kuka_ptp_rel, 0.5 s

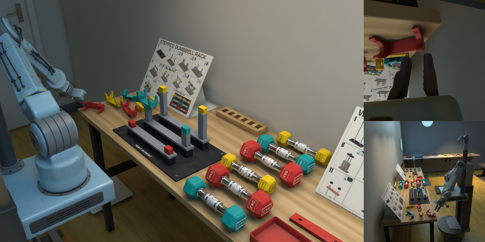R joints -96 50 -36 108 51 -3 -1, 332 528 69, 56 32 -76, -49 87 0, 21. Torso joints 510. Base. Camera -183 -962 745, 53 70 -47, 79 -61 -2

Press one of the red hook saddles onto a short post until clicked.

PTP_REL {A1 4.41, A2 2.48, A3 3.89, A4 -3.06, A5 -0.78, A6 -2.00, A7 0.27}
